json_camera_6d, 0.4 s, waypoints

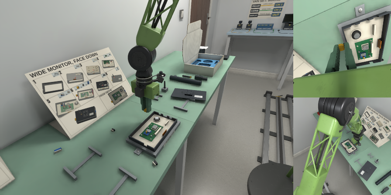R 0 60 655, 6 86 50, 77 28 -57, 15. Base. Camera 1246, -8 -85 -52
{"arm": {"position": [0.000, 0.060, 0.655], "rotation": [0.630, -0.423, 0.651, 0.774, 0.278, -0.568], "gripper": 0.015}, "base": [0.000, 0.000, 0.000]}

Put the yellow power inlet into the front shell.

{"arm": {"position": [-0.003, 0.098, 0.593], "rotation": [-0.008, -0.476, 0.879, 0.997, -0.072, -0.029], "gripper": 0.009}, "base": [0.000, 0.000, 0.000]}
